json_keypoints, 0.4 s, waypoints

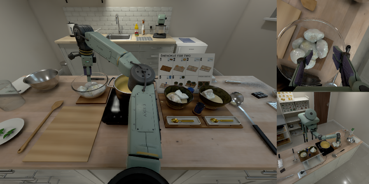R 794 314 126, 3 24 -97, 91 40 13, 61. Base. Head 0 40. Camera 241 0 458, 77 0 -64, 0 -100 0
{"arm": {"points": [789.8, 285.4, 242.0, 757.1, 297.9, 120.3, 830.6, 330.5, 130.9]}, "base": [0.0, 0.0, 0.000], "head": [-0.001, 0.700]}

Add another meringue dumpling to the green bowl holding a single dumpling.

{"arm": {"points": [789.6, 290.3, 192.0, 757.2, 302.7, 70.1, 830.5, 335.8, 81.0]}, "base": [-0.2, -0.4, 0.000], "head": [0.003, 0.698]}
